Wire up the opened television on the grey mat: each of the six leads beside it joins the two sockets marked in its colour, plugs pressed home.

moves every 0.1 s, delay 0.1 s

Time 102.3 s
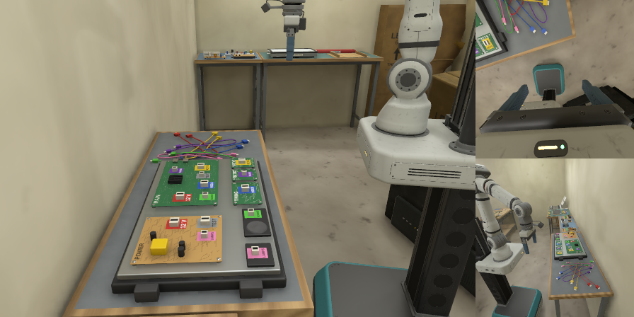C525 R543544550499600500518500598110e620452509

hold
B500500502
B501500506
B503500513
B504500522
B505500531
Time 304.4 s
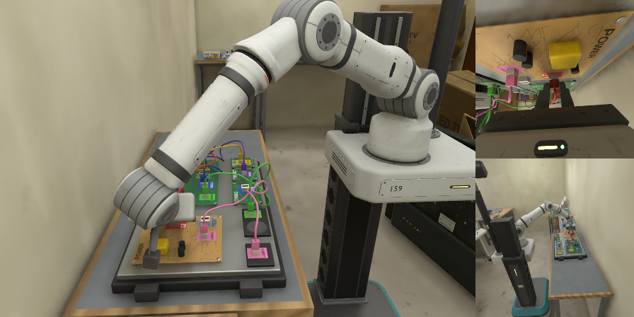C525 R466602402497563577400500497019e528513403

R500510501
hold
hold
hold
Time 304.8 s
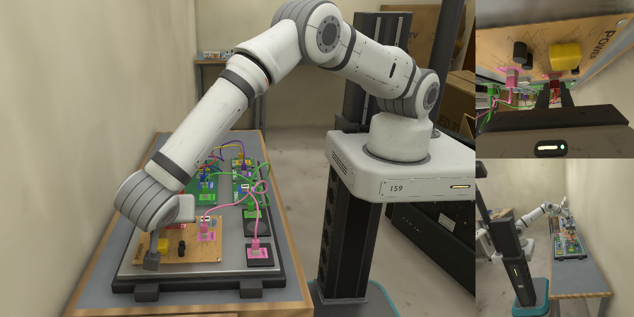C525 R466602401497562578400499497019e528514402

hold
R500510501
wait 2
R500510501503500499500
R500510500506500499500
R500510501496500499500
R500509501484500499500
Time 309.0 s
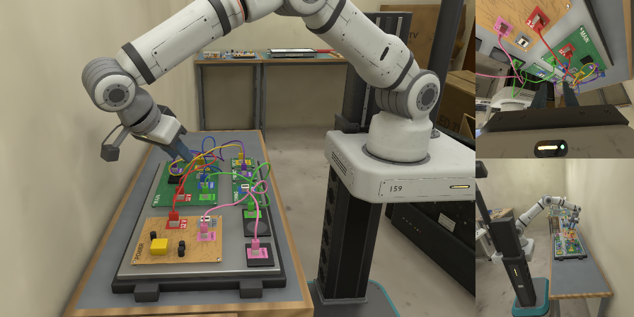C525 R470576420539579548423499564031e526496424

R505493531493538509500
R505495531495538510500
R505496530496538511500
R504497530498537512500
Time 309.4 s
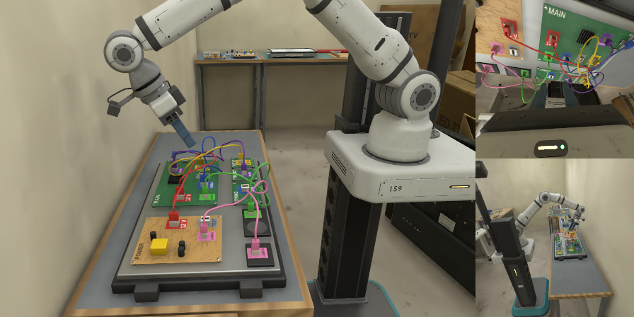C525 R473573434545588514471499596031e528485441

R502498530500537512500
R501499531501538511500
R500499532503538511500
R500499533504537511500
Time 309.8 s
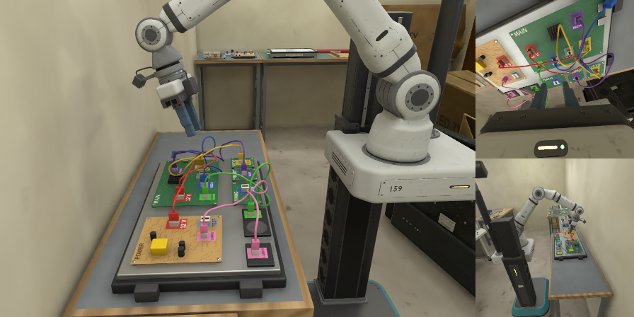C525 R473573447530595492528499596031e537475454

R499499533506536510500
R499499534507537509500
R498500536508537508500
R499500538509536507500
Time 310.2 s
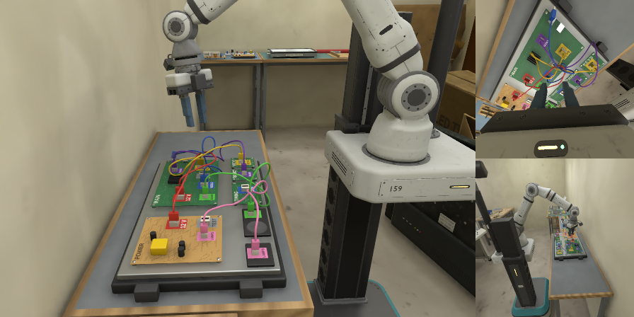C525 R473572462510599489575500566031e546468462

R498503541510534505500
R497506546510533503500
R497511549509530502500
R497516550508524502500
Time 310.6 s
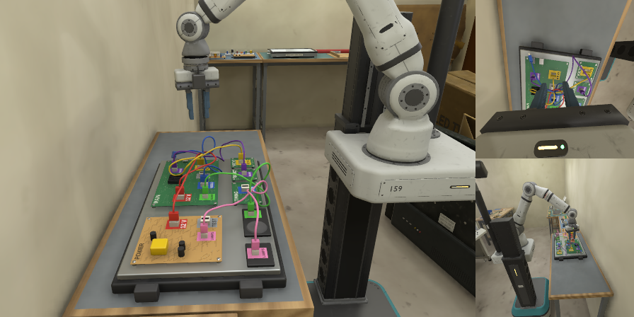C525 R472574481500600501598500520031e550466467

R498520543506516501500
R498523530503507500500
R498520518
R499515509
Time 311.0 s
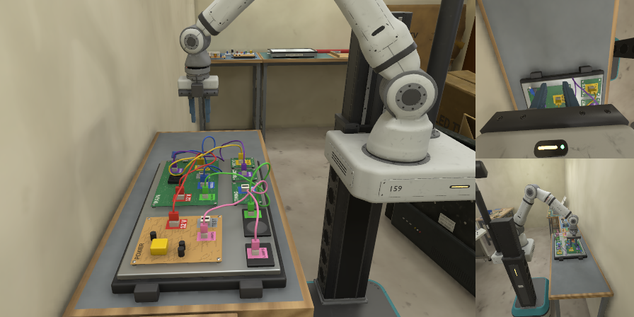C525 R471583497500600507600500500031e545470473

R500509504
R500505501500500500500
R500502500
hold
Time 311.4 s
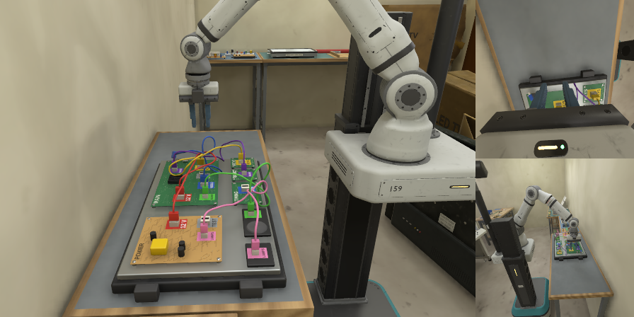C525 R471587499500600507600500501031e542473475

hold
R496499496501500500497
R492499491502499501500
R486502483505496505500
R481505478510492510500
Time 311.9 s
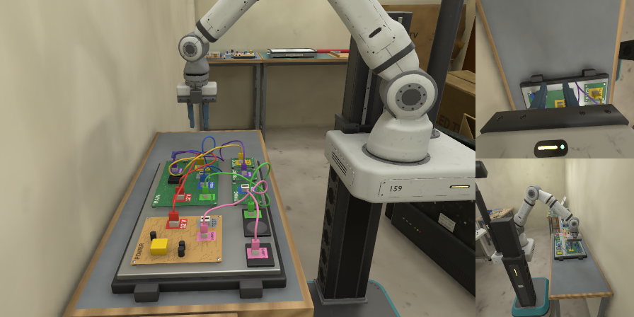C525 R469587497499600509600501501030e542473474

R478508476514489514500
R478510476516487516500
R481511480513487514500
R484511484510489511500
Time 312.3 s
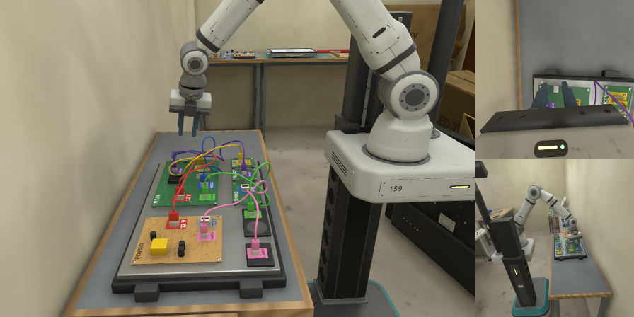C525 R460590488478594526597517518028e541472465

R488510490507492508500
R491510493504495505500
R494510497501498503500
R495509499500499501500
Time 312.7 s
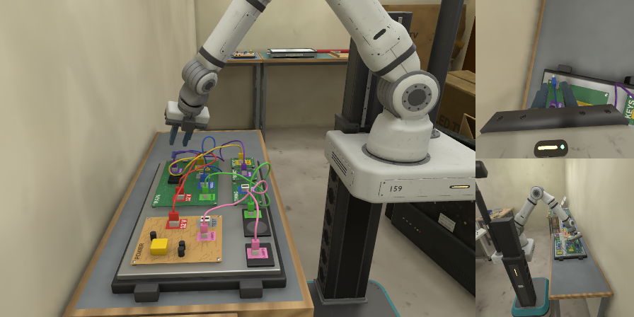C525 R455595482463587532591526532028e538474461

R498506500
R499502500
hold
hold
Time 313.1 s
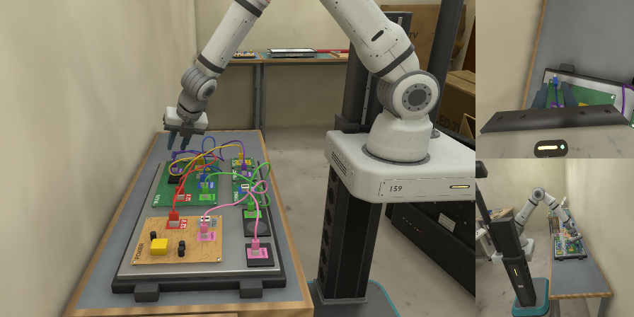C525 R453597482462587532590527533028e536476461

hold
R499503501499500499500
R498506501497500498500
R496511502496500496500
R496515503496500496500
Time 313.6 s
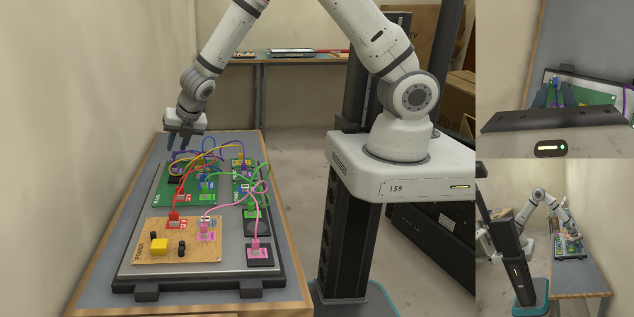C525 R453599482464588530591526532028e535477462

R497513503497500497500
R498507502
hold
hold
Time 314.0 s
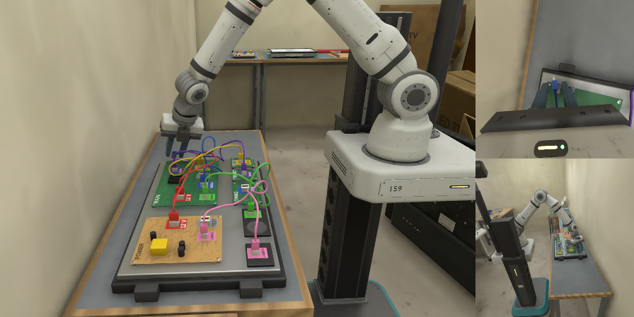C525 R451604483468591526592523531028e531481464

R500499500500500500472
hold
R500500500
hold
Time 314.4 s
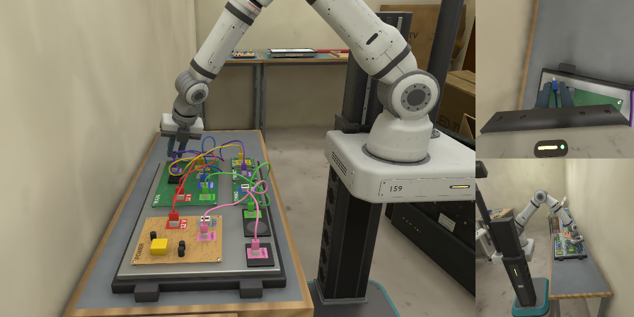C525 R451604483468591526592523531015e531481464

hold
hold
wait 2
R500494499
R501487498
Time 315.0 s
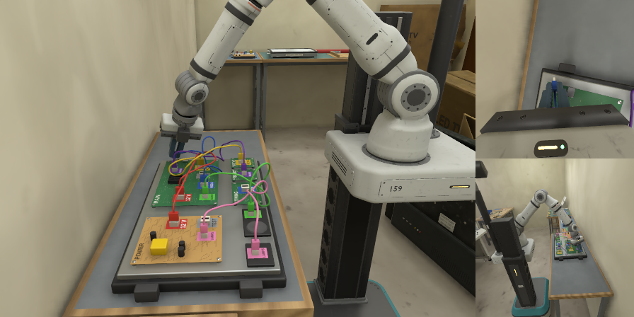C525 R451604483468591526592524531009e531481464

R503476494499499499500
R505469490497497498500
R507467487494493497500
R510470484491489495500
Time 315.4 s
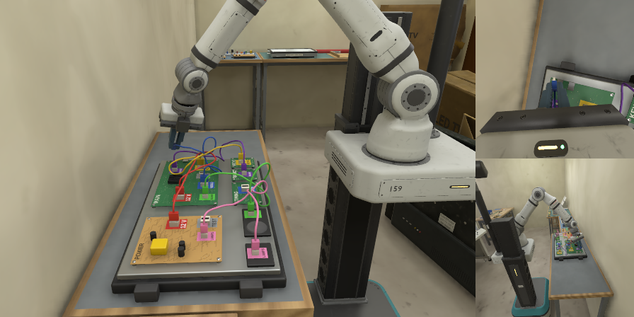C525 R452594481468592524592523533009e537475463

R511475481489484492500
R511479479487481490500
R512483477486478487500
R515487476485474484500
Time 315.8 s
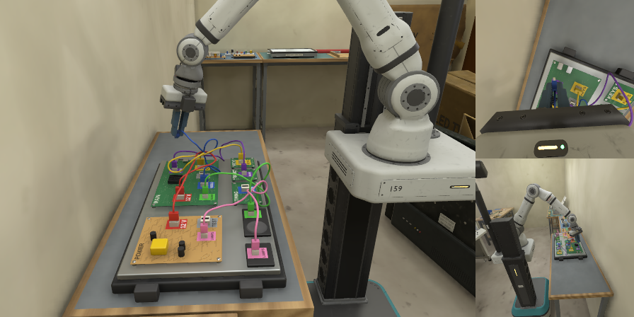C525 R457583473476597503585520549009e545470464

R517491474486473482500
R519493474488473481500
R521495475491472480500
R523497477493471479500
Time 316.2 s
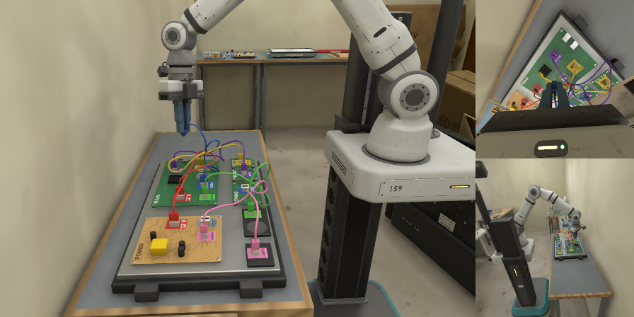C525 R464578462504598480564513575009e541473465

R525499478495472478500
R527501479496472477500
R532503480498473478500
R536505480500475481500
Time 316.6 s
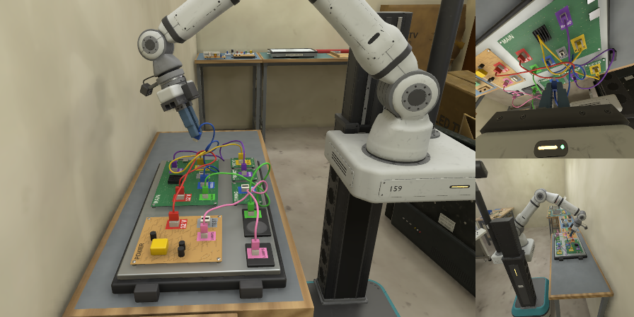C525 R475577452543588482530505595009e531481461

R540508480502479485500
R542511481502484488500
R540518483501491493500
R536523486
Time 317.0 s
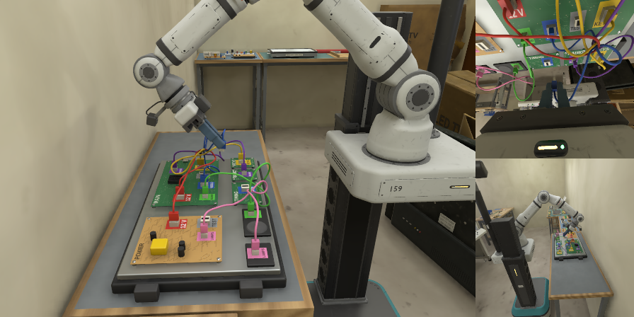C525 R492581444566575501498500600009e529484451

R528524490
R520522493
R512517496
R507511498
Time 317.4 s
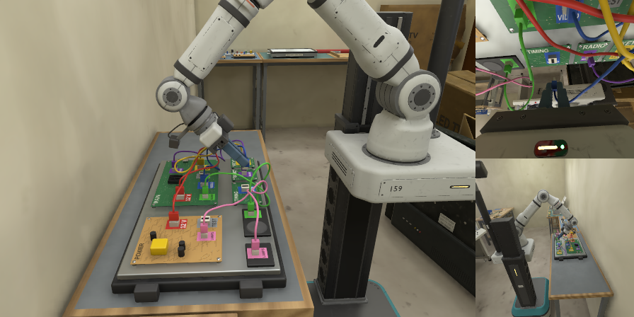C525 R505591439568574503496500600009e530483447

R504505499
R502502499
hold
R500500500
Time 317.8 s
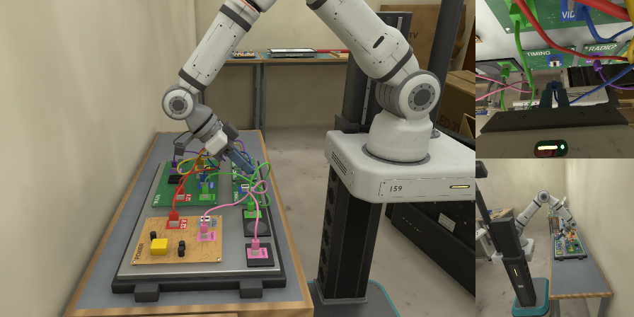C525 R507594438567574503496500600009e529483447

hold
hold
R498503501
R496506501
R495508501
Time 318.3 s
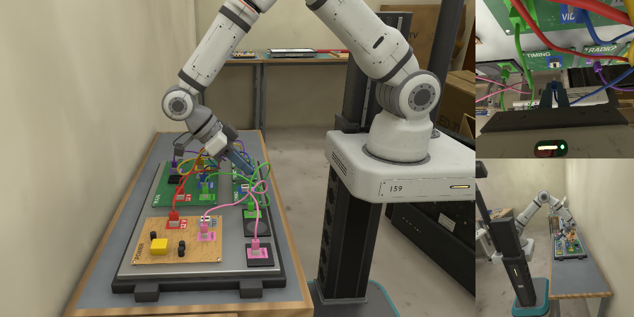C525 R506595438567574503496500600009e529484447

R494508501
R494507501
R496506501
R499507501
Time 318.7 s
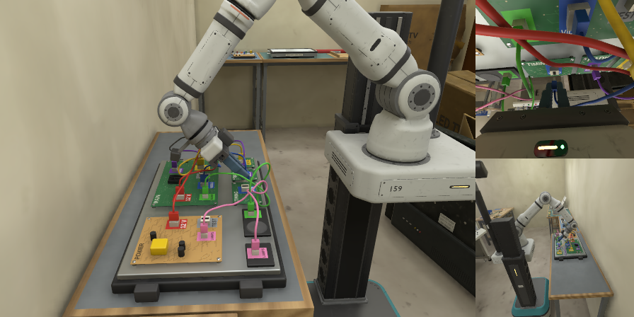C525 R504599439567574503496500600009e526487447

R500507501
R501506501
R501505500
R501506500
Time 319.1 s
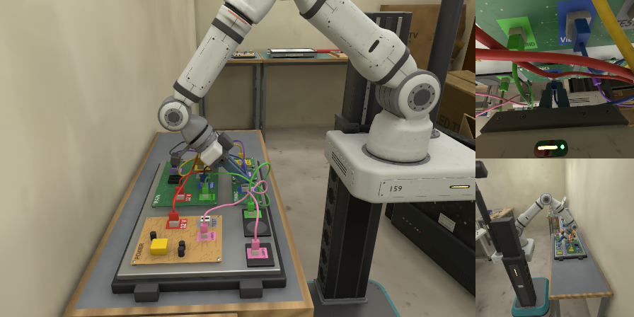C525 R504601439567574503496500600009e525488447

R500507501
hold
hold
hold
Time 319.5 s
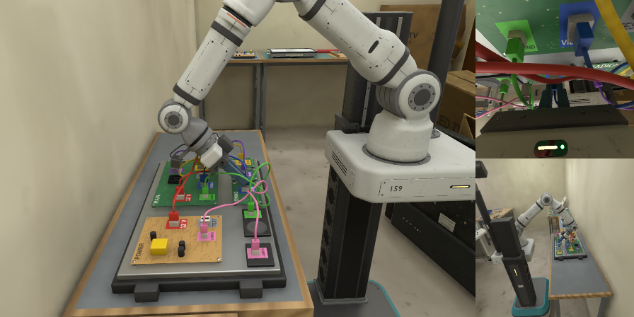C525 R504603439568573503496500600009e524490447

R500507501
R500510501
R500510501
hold
hold
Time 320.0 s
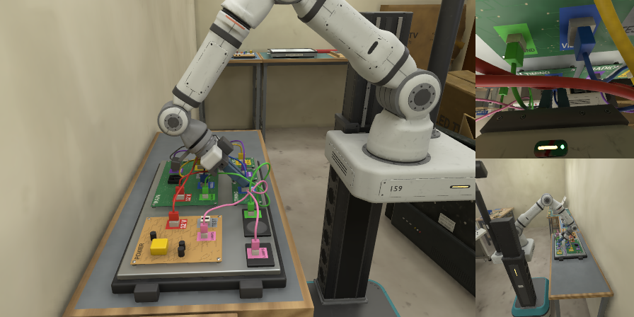C525 R504604439569573503496500600009e523491447

R500509501
R500511501500500502500
hold
hold
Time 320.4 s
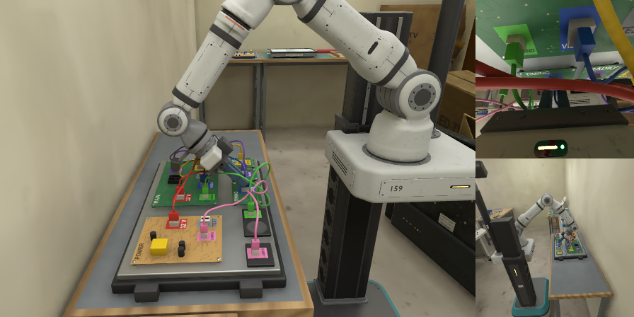C525 R504604439569573502496500600009e523491447

R500508501
R500505501
R500502501
R500499501
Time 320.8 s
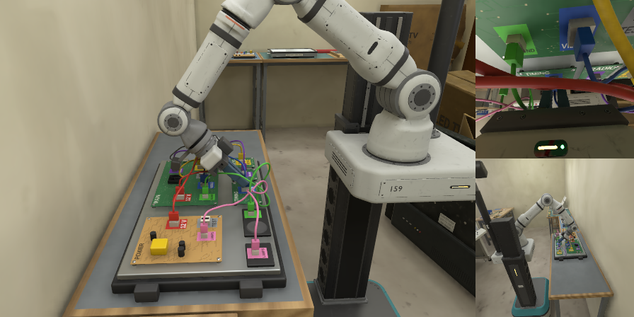C525 R504604439568573502496500600009e523491447

R500498501
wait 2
R500499501
R500500501500500500510
R500500501500500500506
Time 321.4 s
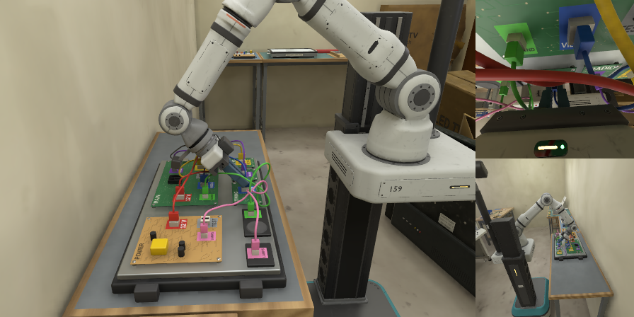C525 R504604439567574502496500600009e524490447

hold
hold
hold
R500498499
R500496500500500500485
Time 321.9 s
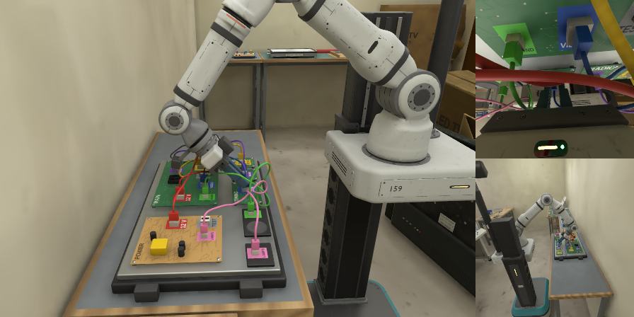C525 R504604439567574502496500600015e524490447

R500497500
hold
hold
hold
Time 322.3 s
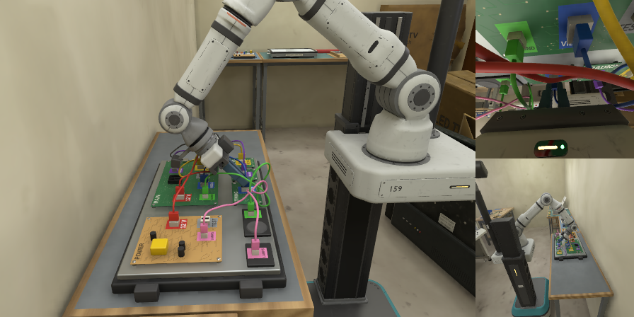C525 R504603439567574502496500600009e524489447

R500501500
R500504500
R500507500
R500508500
R501509500
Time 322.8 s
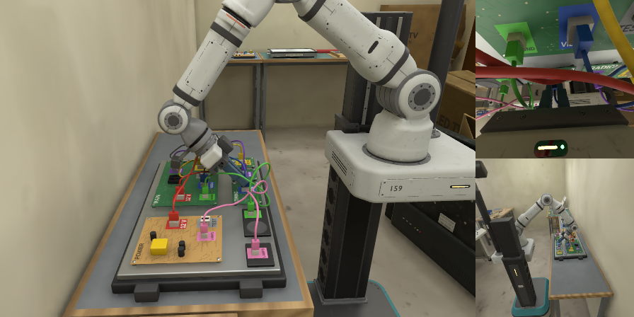C525 R504603439568573502496500600009e523490447

R501508500
R501504501
R501501501
R501500501
hold
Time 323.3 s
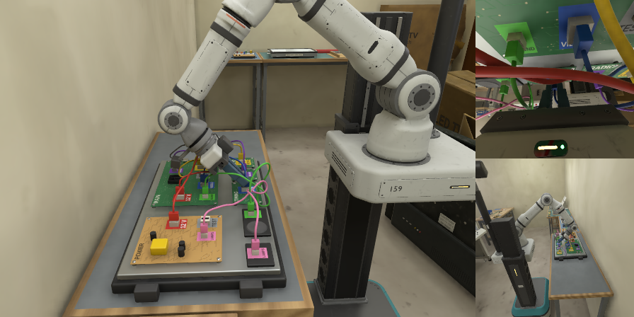C525 R504603439568573502496500600009e524490447

hold
R500500500501500500515
hold
hold
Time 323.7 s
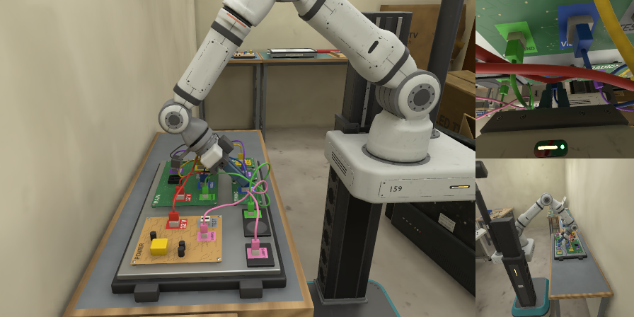C525 R504603439567574502497500600009e524489447

hold
hold
hold
R498497500
R494493500
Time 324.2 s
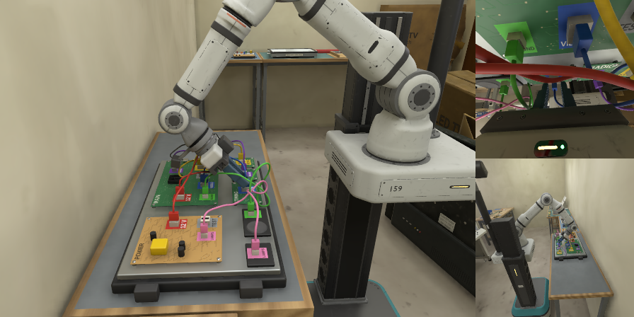C525 R504603439567574503497500600024e524489447

R488487500
R482480500
R482474501500501500500
R488469503499504501500
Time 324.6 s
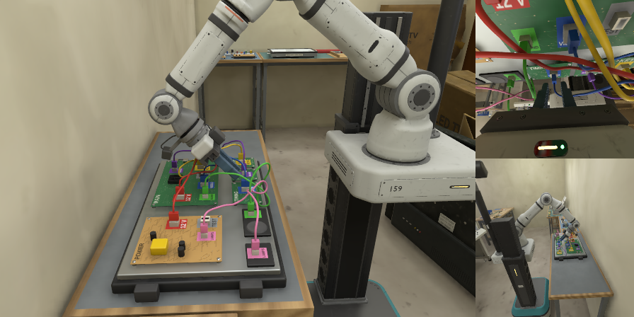C525 R498596439567574503497500600024e524489447

R495468506500511505500
R499471511501521511500
R502477514503530514500
R504483515505535515500
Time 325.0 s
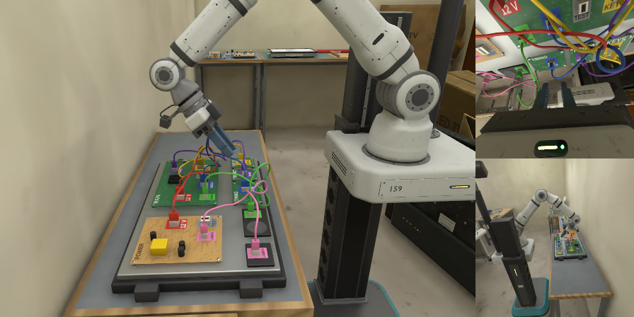C525 R496583443557581489520500598024e532480453

R505488515507536515500
R506492514509536515500
R506496514511535513500
R506500515513535511500
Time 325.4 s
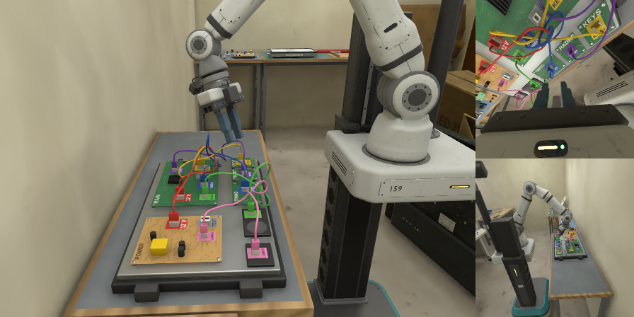C525 R498578449527593475568500573024e551465460

R506504515515535509500
R506507515515534508500
R506512514514531506500
R506519513513528503500
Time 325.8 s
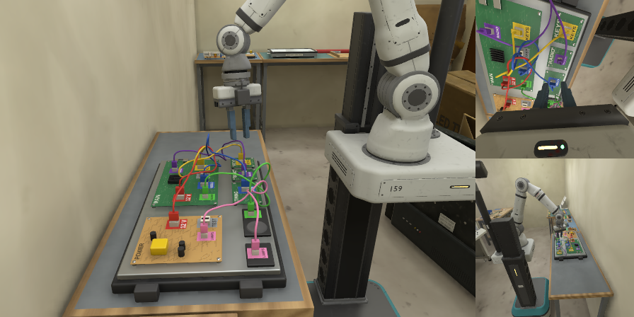C525 R501581456504599488596500530024e565459460

R505524511510521501500
R504528508506511501500
R503525505503504500500
R502518502
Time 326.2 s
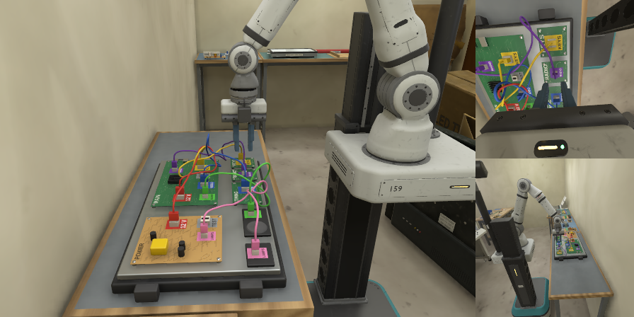C525 R503592460500600500600500504024e562460459

R500511500500501500500
R500505500
hold
R500500500
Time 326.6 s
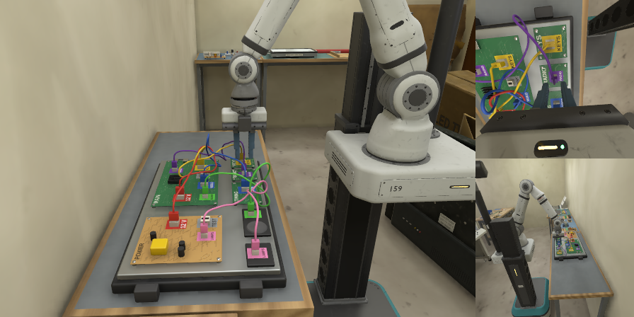C525 R503596460500600500600500503024e557462459

hold
hold
R500500500500500500484
hold
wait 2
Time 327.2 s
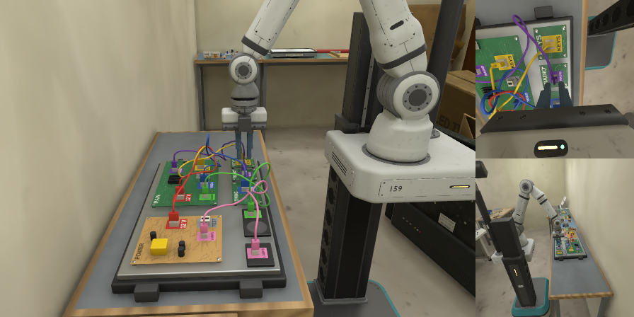C525 R503596460500600500600500503011e557462459

hold
hold
R500502500
R500505500
R500508500
